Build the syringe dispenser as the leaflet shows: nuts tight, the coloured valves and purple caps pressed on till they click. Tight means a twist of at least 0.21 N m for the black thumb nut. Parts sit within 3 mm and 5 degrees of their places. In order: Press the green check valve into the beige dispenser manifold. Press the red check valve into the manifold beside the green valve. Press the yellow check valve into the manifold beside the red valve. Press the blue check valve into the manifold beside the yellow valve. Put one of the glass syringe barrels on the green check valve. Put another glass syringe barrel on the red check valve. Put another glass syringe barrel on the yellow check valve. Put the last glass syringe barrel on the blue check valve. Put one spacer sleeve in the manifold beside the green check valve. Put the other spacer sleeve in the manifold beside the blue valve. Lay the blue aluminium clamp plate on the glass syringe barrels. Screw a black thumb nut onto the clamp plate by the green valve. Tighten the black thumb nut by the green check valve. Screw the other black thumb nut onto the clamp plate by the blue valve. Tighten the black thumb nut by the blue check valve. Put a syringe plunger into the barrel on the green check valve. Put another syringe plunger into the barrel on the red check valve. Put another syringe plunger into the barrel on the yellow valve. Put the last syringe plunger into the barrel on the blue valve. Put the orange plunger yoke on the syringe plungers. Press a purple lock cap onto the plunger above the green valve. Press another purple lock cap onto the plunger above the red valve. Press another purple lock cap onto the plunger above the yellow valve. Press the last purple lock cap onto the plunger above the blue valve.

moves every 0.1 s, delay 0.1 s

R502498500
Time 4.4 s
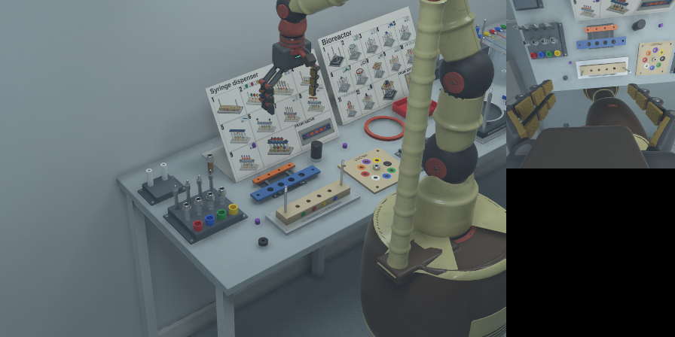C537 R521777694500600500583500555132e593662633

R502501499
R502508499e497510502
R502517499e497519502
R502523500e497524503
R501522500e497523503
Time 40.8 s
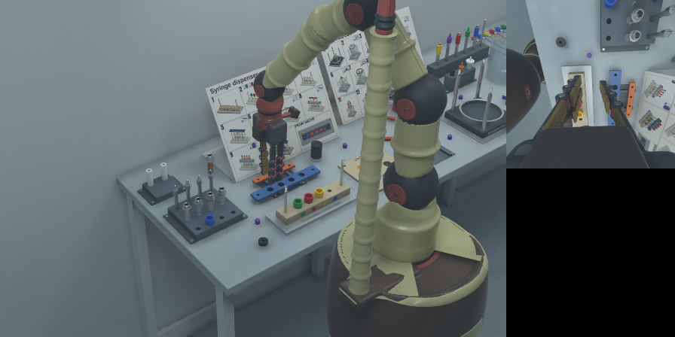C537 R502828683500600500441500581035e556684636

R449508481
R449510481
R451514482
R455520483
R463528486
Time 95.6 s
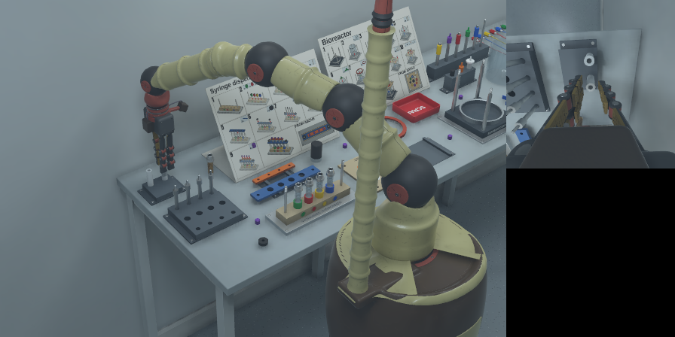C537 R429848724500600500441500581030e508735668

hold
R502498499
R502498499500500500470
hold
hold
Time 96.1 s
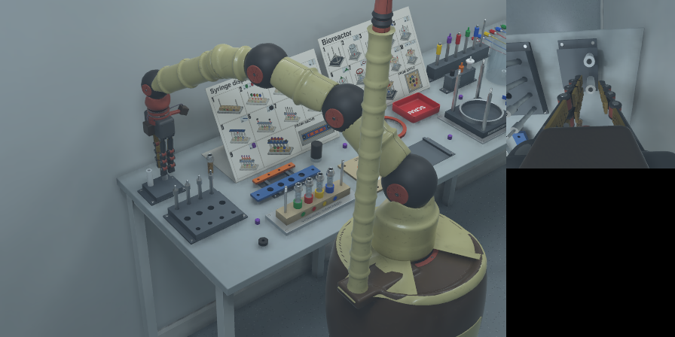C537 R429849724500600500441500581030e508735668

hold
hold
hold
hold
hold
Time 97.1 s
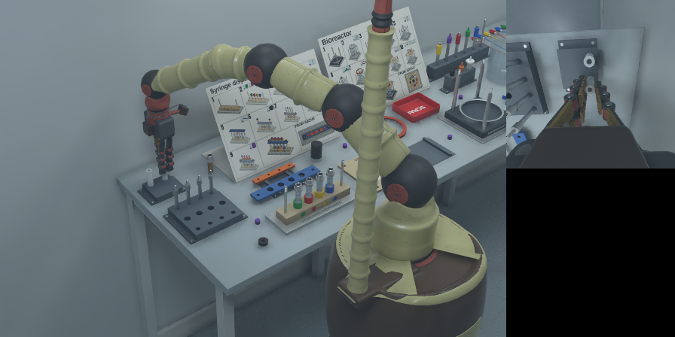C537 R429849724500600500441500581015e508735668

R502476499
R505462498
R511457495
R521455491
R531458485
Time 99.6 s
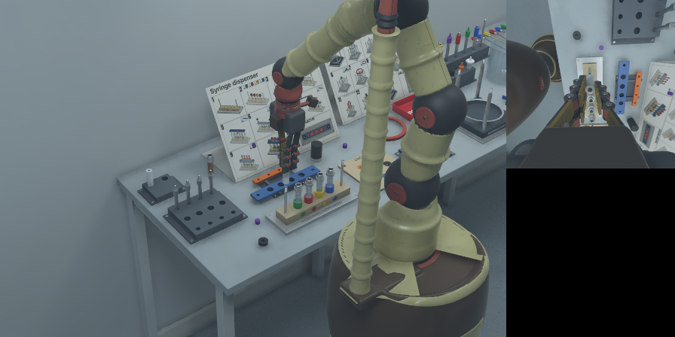C537 R519816679500600500441500581015e574678624

hold
R503498499
hold
hold
R500502499
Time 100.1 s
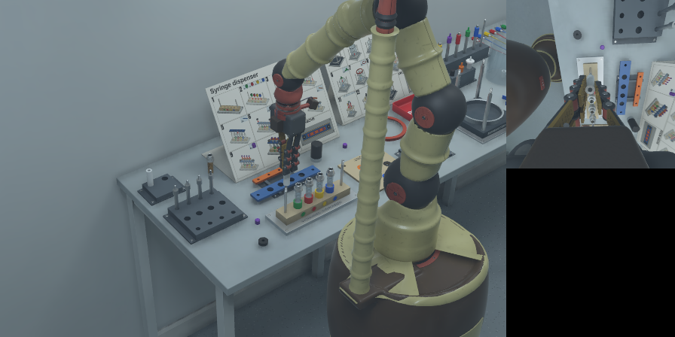C537 R519816679500600500441500581015e574678624

R500506498
R501508498
R502507499
hold
R502500500
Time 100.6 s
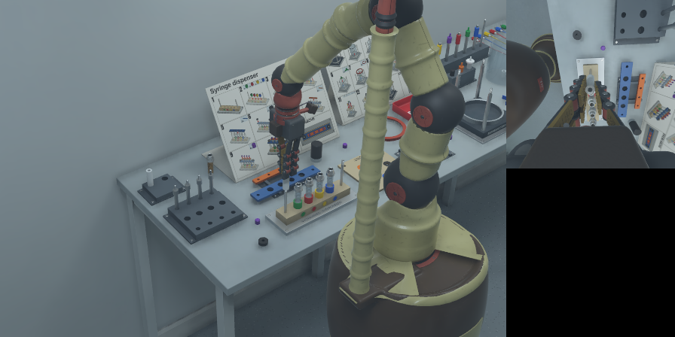C537 R519820678500600500441500581015e573678626

hold
hold
R501508499
R501519499
R501528499
R501531500
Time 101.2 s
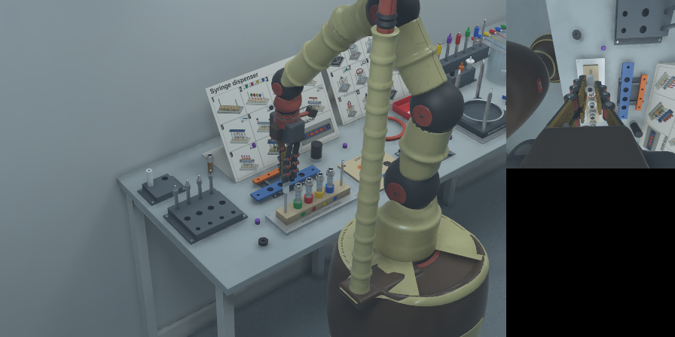C537 R518826678500600500441500581015e569681629

R502531499
R502530499
R502523499
R502516499
R502507499
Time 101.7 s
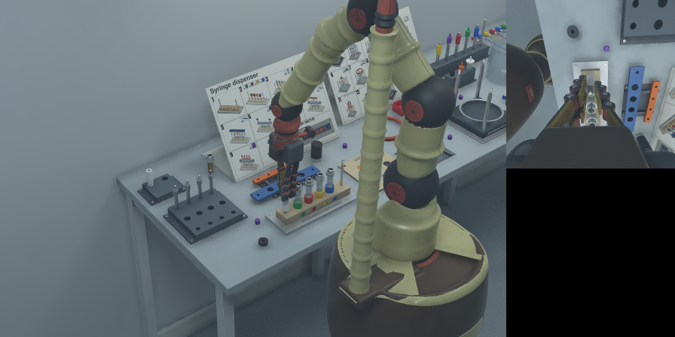C537 R518841679500600500441500581015e561686637

hold
hold
R502500499500500500515
hold
hold
hold
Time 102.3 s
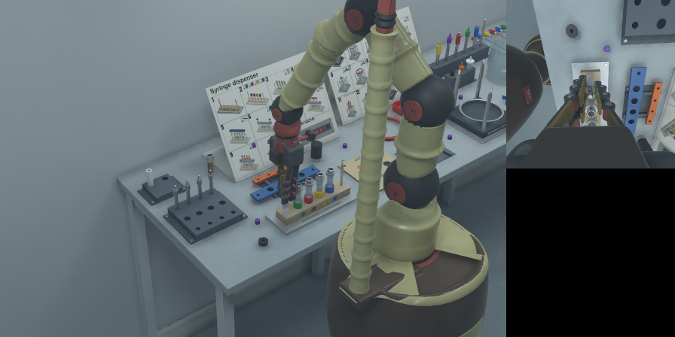C537 R518842679500600500441500581015e561686637

hold
hold
hold
hold
R501486500
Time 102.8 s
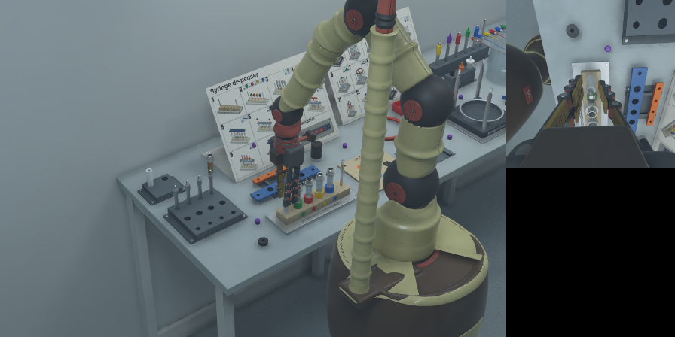C537 R519842678500600500441500581030e561686637

R500473500
R499462501
R496460502
R482468508
R466481513
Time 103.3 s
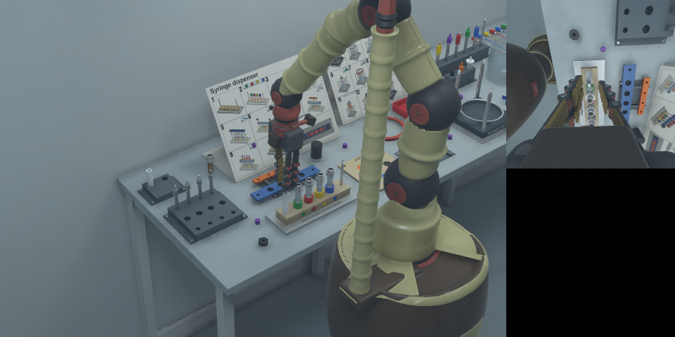C537 R515826680499600501441499581030e568681630

R453494518
R447501520
R446504520
R447504520
R448504519
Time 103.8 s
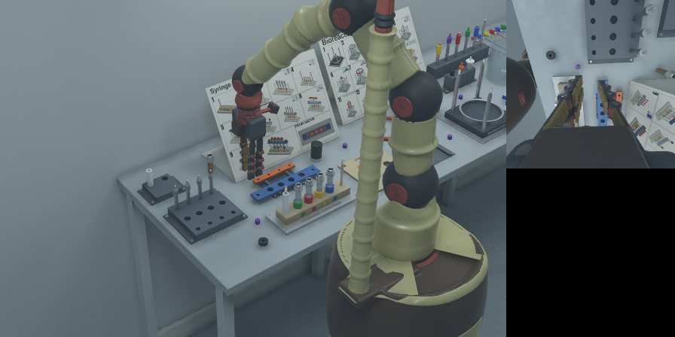C537 R488826690501600500441501581030e550688641

R447505520
R446505520
R446505520
R446504520
R447505520
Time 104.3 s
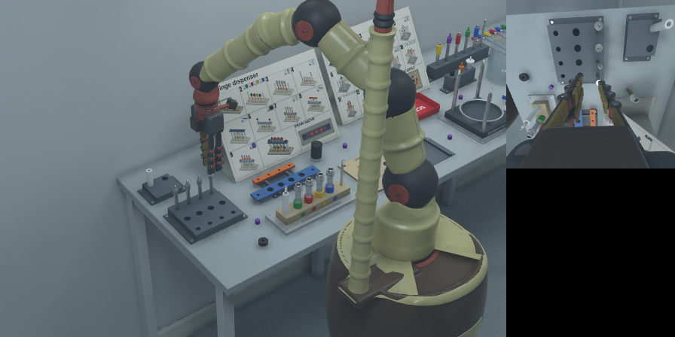C537 R460829701501600500441501581030e531701651

R447505521
R447505521
R446504520
R447506520
R451510518
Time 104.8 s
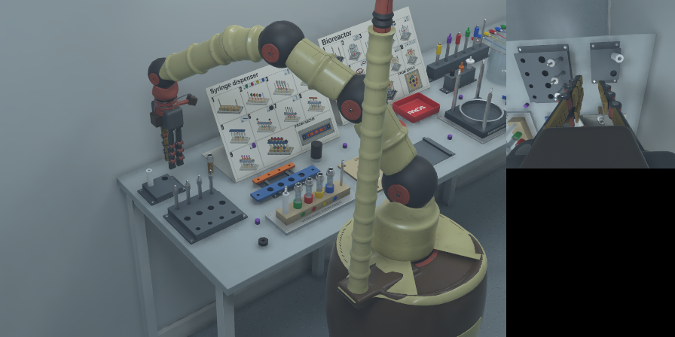C537 R432832712501600500441501581030e513720659

R458516516
R473519510
R487518505
R497510502
hold
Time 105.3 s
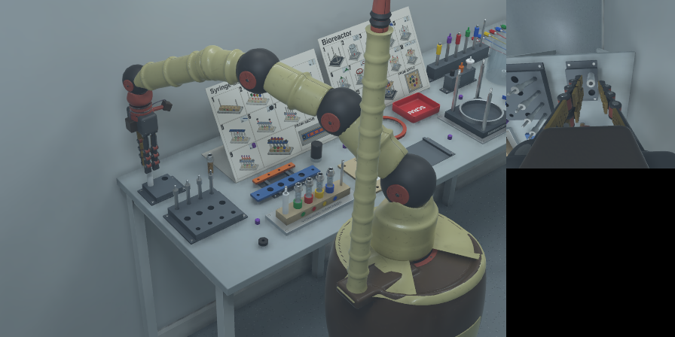C537 R418842717501600500441501581030e503737663

hold
hold
R502508500
R503516499
R504519499
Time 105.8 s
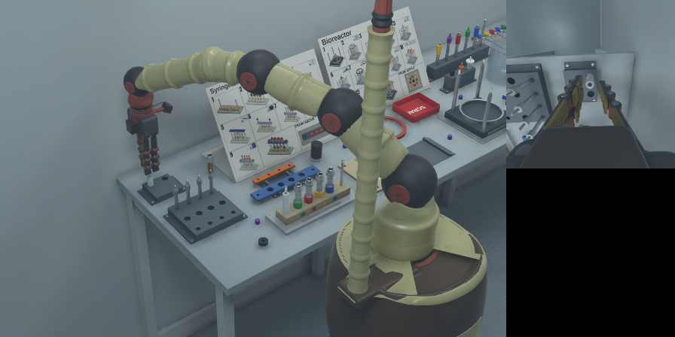C537 R419845717500600500441500581030e503738664

R502513499
hold
R502500499
hold
R502498500500500500470
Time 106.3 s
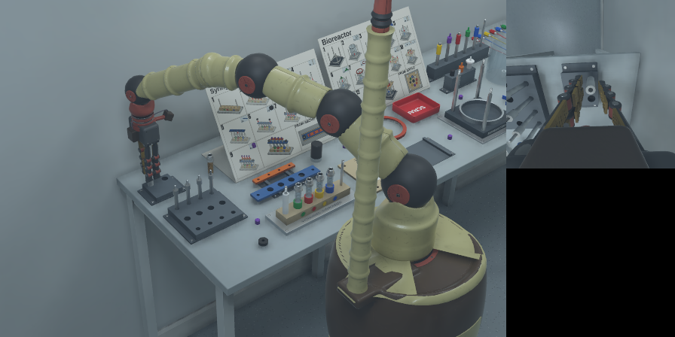C537 R419849717500600500441500581030e502740664

hold
hold
hold
hold
hold
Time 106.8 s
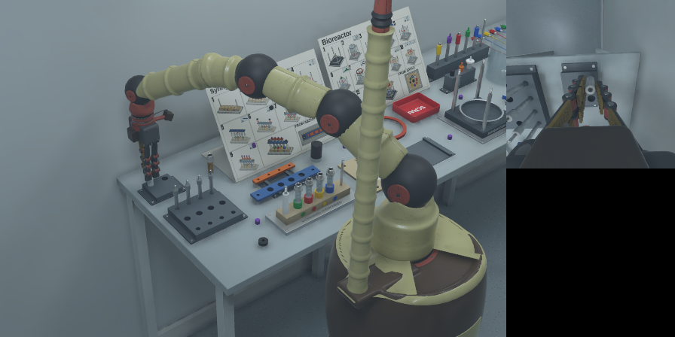C537 R419849717500600500441500581016e502740664

hold
hold
hold
hold
hold
